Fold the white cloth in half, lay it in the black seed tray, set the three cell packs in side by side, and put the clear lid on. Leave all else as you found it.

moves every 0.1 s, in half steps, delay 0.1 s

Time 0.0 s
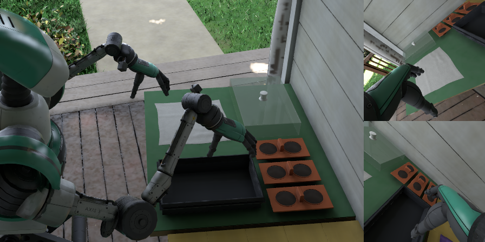C538 R530723505499600500599501516096t515488623i521606624m504606625r487607622l472604602e465718441 L468728588500600500401500483096t515512623i521394624m504394625r487393622l472396602e373724590

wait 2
Li501500500r500511501l500502501
Li502500500m501500500r500542494l502524507
Lm502500500r502564467l506554496
Li502500500r503553448l507562468
Lr502526452l504540454
Ll502514464
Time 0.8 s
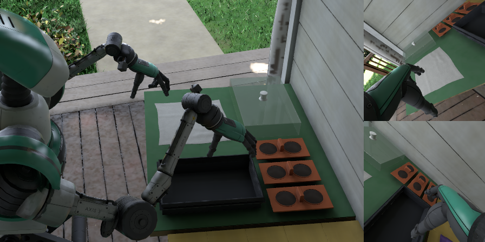C538 R530723505499600500599501516096t515488623i521606624m504606625r487607622l472604602e465718441 L468728588500600500401500483096t515512623i523395624m506394625r490460582l478458588e373724590

Lr500500492
Ll501500497
Lr500499499l501500498
Ri501500500r500489501l500498501 Ll501500498
Ri502500500m501500500r500458494l502476507
Rm502500500r502436467l506446496 Ll500500498
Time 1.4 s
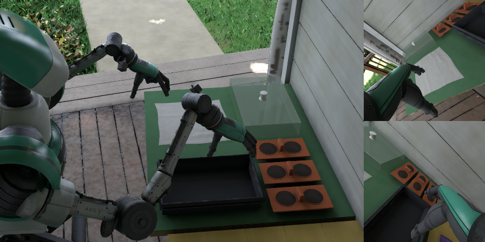C538 R530723505499600500599501516096t515488623i522605624m504606625r487601622l472603603e465718441 L468728588500600500401500483096t515512623i524395624m506394625r490460566l479462562e373724590

Rm502500500r503447447l507438468
Ri501500500r502475452l504460454
Rl502486464 Ll500499499
Rr500500493
Rr500500498l501500497
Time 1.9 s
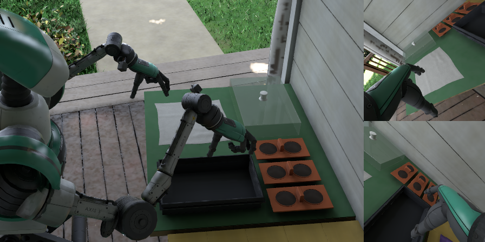C538 R530723505499600500599501516096t515488623i524605624m506606625r490540568l478538565e465718441 L468728588500600500401500483096t515512623i524395624m506394625r490460566l478461560e373724590

Rl501500498 B502504501
Rr500500499l501500498 B507514502
B514527504
Rl500500498 B520538506
B524547507
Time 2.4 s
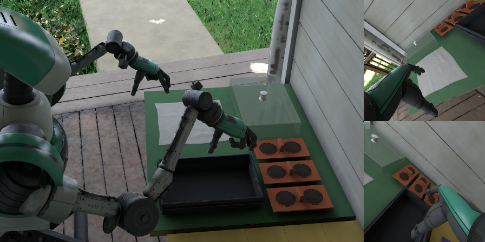C538 R532723514500600500599500517096t515488623i524605624m506606625r490540566l479538562e469718452 L469728596500600501402500482096t515512623i524395624m506394625r490460566l478461560e375724601

B526552508
Rl500501499 B526553508
R498498499 L498498499 B524549508
B521542506
B516531505
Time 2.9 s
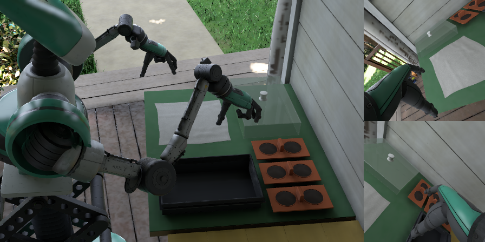C538 R541724551499600499598501520096t515488623i524605624m506606625r490540566l478539560e479718484 L475729632500600499402499479096t515512623i524395624m506394625r490460566l478461560e380724629

B510519503
hold
hold
hold
hold
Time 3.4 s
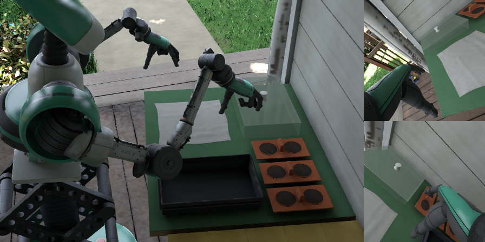C538 R542723556499600500598501520096t515488623i524605624m506606625r490540566l478539560e480718489 L476728636500600500402500479096t515512623i524395624m506394625r490460566l478461560e381724634

hold
hold
hold
hold
hold
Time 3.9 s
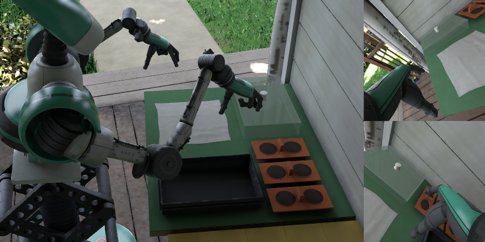C538 R542724557499600499598501520096t515488623i524605624m506606625r490540566l478539560e480718489 L476728637500600500402500479096t515512623i524395624m506394625r490460566l478461560e381724634

hold
R498510506500498500500t500504501i500493501m500496500 L521508494500506500500t500496501i500507501m500504500
R495520512500496500500t500509501i500488501m500491500e501502490 L547516485500512500500t500491501i500512501m500509500
R491532516500494500500t500511501i500486501m500488500e505500483 L572522478500516500500t500489501i500514501m500512500
R490538521500492500500t500513500i500488500m500488500e505500483 L590526473500520500500t500487500i500512500m500512500
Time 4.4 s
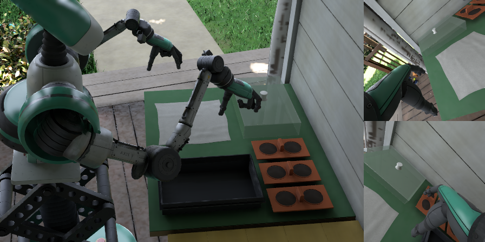C538 R541726558500600499598500522089t515494624i524596626m506600625r490540566l478539560e480718487 L482731634499600500401499484089t515506624i524404626m506400625r490460566l478461560e387721638

R487544524500490500500t500512500i500489500m500488500e502502486 L603532470500524500500t500488500i500511500m500512500
R488546526500490500500t500513500i500489500m500488500e497508492 L607534469500526497500t500487500i500511500m500512500e592500501
R488548526502490501500t500513500i500490500m500488500 L610534469500526497500t500487500i500510500m500512500e598516482
R486548525503490500500t500506500i500495500m500494500 L610534466500526497500t500494500i500505500m500506500
R487542524501490498500t500504500i500497500m500495500 L606530467500524497500t500496500i500503500m500505500
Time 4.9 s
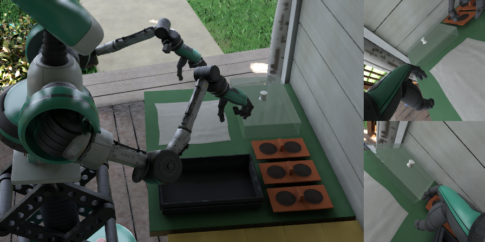C538 R538739565499600499595501531053t515513624i524579626m506582625r490540566l478539560e479721486 L511740627498600500400498507053t515487624i524421626m506418625r490460566l478461560e412721638

R489540522500490500500t500499500m500499500 L594528468500522497500t500501500m500501500
R491530519500492500500t500508499i500495499m500496499r500500499l500500499 L574520477500518497500t500493499i500505499m500504499r500500498l501500499
R492522512t500501500i500499500m500498500 L551514484500512497500t500499500i500501500m500502500r500500499l501500500
R495510506t500506500i500497500m500496500 L528506490500506497500t500494500i500503500m500503500l500500499
Rt500499500i500502500m500500501l501500500 Lt500501500i500498500m501500500r500500501l500500501
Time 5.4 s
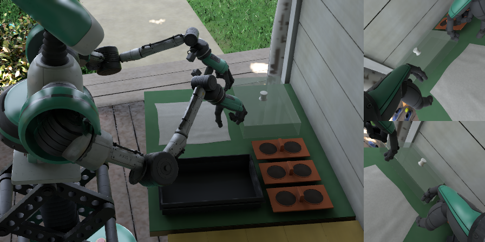C538 R536748570500600499593501537044t515517624i524576625m506578625r490540566l478539559e477723487 L531746621499600500403499523045t515483624i524424625m506422625r490460565l479461559e428721631

Rt500499500r500500501 Ll500500501
Ri500502500 Lt500502500i500498500l501500500
R501500498500498500500
hold
hold
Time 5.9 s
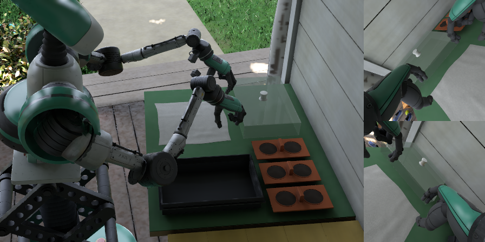C538 R536748570500600499593501538046t515516624i524577625m506578626r490540566l479539559e477723487 L531746620499600500403500524046t515484624i524423625m507422625r490460566l479461560e428721631

hold
R494522500500498500500 L493524499500498500500
R492546501500496500500 L487548497500496500500
R492554501 L487556497
R493548499500498500500 L490548496500498500500
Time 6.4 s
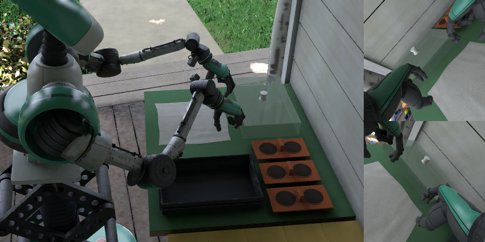C538 R534756570500600499592501539046t515516624i524577625m506577626r490540566l479539559e475726486 L529754620499600500402499522046t515484624i524423625m507422625r490460566l479461560e425724631

R496540499m500500499 L494538498
R498530499 L497528500
R498518499 L500514500
hold
hold
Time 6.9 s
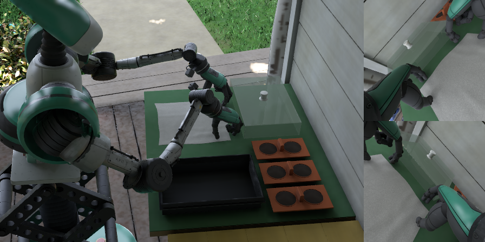C538 R534760570500600500592501540047t514516624i524578625m506577625r490540566l479539559e474727485 L528760620500600500402500521046t515483624i524423625m507422625r490460566l479461560e423726630

Rt501500501
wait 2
R500514500t501504501i500495500m500496501 L502508501t500495500i500505500m500504500
R500510500t501504500
R501508498t501505500i500495500m500496500 Li500505500m500504500
Rt501505500i500495500m500494500 Lt500499500i500505500m500504500
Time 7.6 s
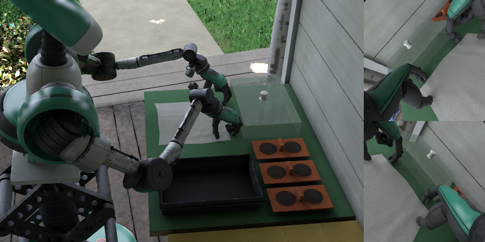C538 R534760570499600499592501540042t514517625i524573625m506574625r490540566l479539559e474727486 L528760620499600500402499521042t515483624i524426626m507426625r490460566l479461560e423726630

Ri500495500 Li500505500m500504500
Rt501500500i500495500m500495500 Li500506500m500504500
Ri500495500m500494500 Lt500499500i500507499m500504500
Ri500495500 Lt500499500i500507499m500504500
Ri500495500m500495500 Li499507499m500504500
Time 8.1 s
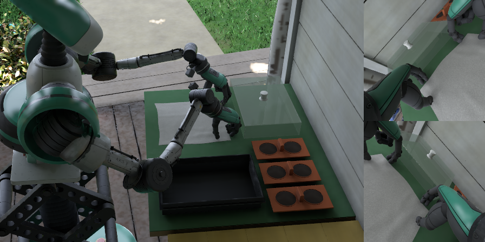C538 R534760570499600499592501540035t515517624i524566626m506566626r490540566l479539559e474727486 L528760620500600500402500521037t515484624i524433625m507432625r490460566l479461560e423726630

Ri500494500m500494500 Li500504500m500504500
Ri500494500m500494500 Li500504500m500504500
Ri500493500m500494500 Li500504500m500504500
Ri500492499m500494500 Li500505500m500504500
R497510500i500491499m500494500 Li500505500m500504500
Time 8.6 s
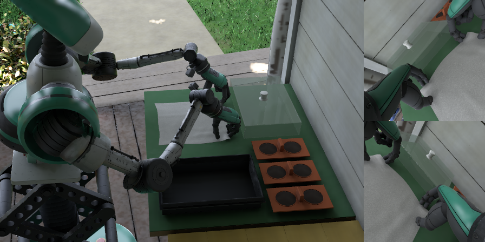C538 R534759570500600500592500540029t515516625i524562627m506558626r490540566l479539559e474727485 L528760620500600500402500521032t515485624i524437626m507438625r490460566l479461560e423726630

Ri499490499m500494500 Li500506500m500504500
Ri499490499m500494500 Li499507499m500504500
Ri499489498m500494499 L497510500i499508499m500504500
Ri499488497m500494499 Li499508499m500505500
Rt500508499i498491497m500497498 Li499508499m500505500
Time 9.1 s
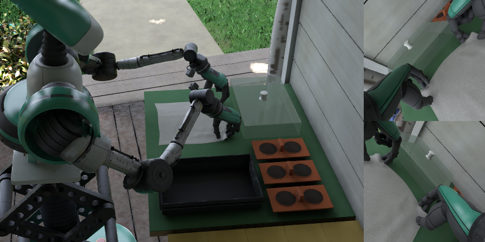C538 R535759570501600500592499540020t515517625i525555627m506550625r490540566l479539559e474727485 L529760620501600500402501521027t515484624i524440627m507444625r490460566l479461560e423726630

Rt501515498i497490497m500496498r500501498l500500498 Li499510499m500505500
Rt502521496i497490496m499494496r500500497 Li499505498m500505500
R500506500t502521496i497490496m499494497l501500497 L494510500m500505500
R500496500t502517496i497491496m500494497r500500497 L494500500t500496500i499505498m500503500
R497482500r500500497l501501498 L493486502t500490499i498512497m499502498r500500499l500500499
